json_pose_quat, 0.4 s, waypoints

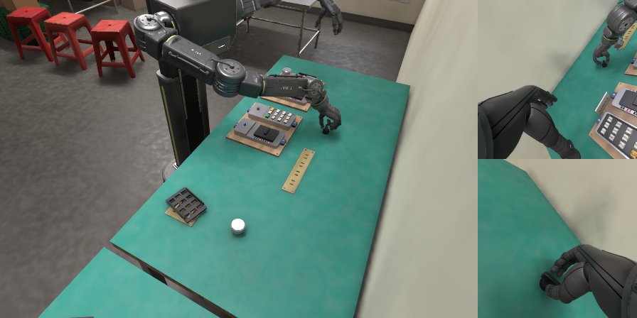R 577 201 33, 0 0 -100, 78 63 0, 21, tips 13 22 104, 20 56 105, 5 56 105, -8 34 55, -18 33 50. L 328 465 264, 0 0 -100, -100 0 0, 81, tips 13 10 103, 18 -89 104, 3 -90 105, -11 -90 102, -24 -88 86. Base. Camera 985 -664 763, -50 48 -72, 69 73 0
{"right": {"position": [0.577, 0.201, 0.033], "rotation": [0.001, -0.431, -0.902, -0.001], "gripper": 0.021, "thumb": [0.013, 0.022, 0.104], "index": [0.020, 0.056, 0.105], "middle": [0.005, 0.056, 0.105], "ring": [-0.008, 0.034, 0.055], "little": [-0.018, 0.033, 0.050]}, "left": {"position": [0.328, 0.465, 0.264], "rotation": [0.002, 0.707, -0.707, 0.000], "gripper": 0.081, "thumb": [0.013, 0.010, 0.103], "index": [0.018, -0.089, 0.104], "middle": [0.003, -0.090, 0.105], "ring": [-0.011, -0.090, 0.102], "little": [-0.024, -0.088, 0.086]}, "base": [0.000, 0.000, 0.000]}

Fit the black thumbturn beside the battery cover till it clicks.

{"right": {"position": [0.577, 0.201, 0.027], "rotation": [0.000, -0.431, -0.902, -0.001], "thumb": [0.012, 0.021, 0.104], "index": [0.020, 0.057, 0.105]}, "left": {"rotation": [0.001, 0.707, -0.707, 0.000]}, "base": [-0.001, 0.000, 0.000]}
